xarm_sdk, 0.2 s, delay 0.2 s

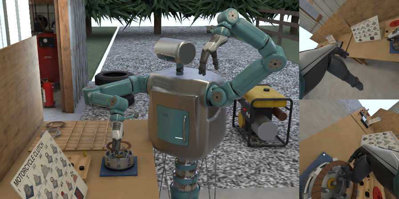R 505 -42 100, 1 -8 -100, 81 58 -4, 7, tips 18 31 107, 18 61 108, 7 44 70. L 325 306 496, 0 0 -100, -100 0 0, 96, tips 15 12 123, 21 -106 124, 4 -106 125. Base. Camera 1563 1000 776, -75 -60 -28, -63 78 0
right.set_servo_cartesian([505.0, -42.1, 100.1, -177.8, 3.8, 125.8])
right.set_gripper_position(60)
right.move_thumb(17.8, 31.0, 106.7)
right.move_index(18.2, 61.5, 107.6)
right.move_middle(6.6, 44.0, 69.7)
left.set_servo_cartesian([324.9, 306.0, 495.8, 179.9, 0.0, -90.0])
left.set_gripper_position(850)
left.move_thumb(15.2, 12.0, 123.1)
left.move_index(21.2, -105.6, 124.2)
left.move_middle(4.1, -106.2, 125.3)
base.move(0.0, 0.0, 0.0)

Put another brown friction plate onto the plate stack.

right.set_servo_cartesian([504.5, -42.7, 67.3, -177.3, 4.2, 125.3])
right.set_gripper_position(25)
right.move_thumb(17.6, 33.4, 105.5)
right.move_index(18.9, 57.6, 105.9)
right.move_middle(6.7, 43.6, 69.1)
left.set_servo_cartesian([324.9, 305.9, 496.0, 179.9, 0.0, -90.0])
base.move(0.2, 0.2, 0.0)
